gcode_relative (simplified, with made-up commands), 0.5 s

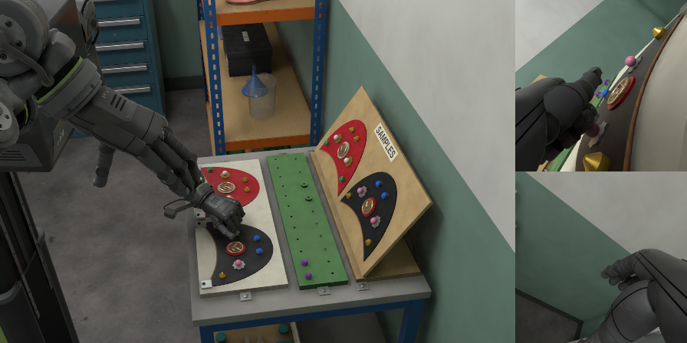R 362 -389 546, 0 0 -100, 100 0 0, 81, tips 13 -10 103, 18 89 104, 3 90 105, -11 90 102, -24 88 86. L 401 102 -6, 53 -20 -83, -63 56 -54, 0, tips 46 -84 66, 19 -39 48, 4 -37 45, -10 -35 40, -24 -36 41. Base. Camera 517 -871 923, -5 80 -60, 100 5 -2

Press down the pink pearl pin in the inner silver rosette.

T1 G91 G1 X1.9 Y-0.3 Z-0.6
T2 G91 G1 X-5.9 Y38.2 Z79.4 A0.1 B0.2 C0.3 S0.1
T2 M100 (thumb) 5.3 2.2 0.6
T2 M100 (index) 0.4 -26.7 33.5
T2 M100 (middle) -0.2 -31.7 40.0
T2 M100 (ring) -1.2 -30.5 40.0
T2 M100 (little) -1.9 -20.0 27.7
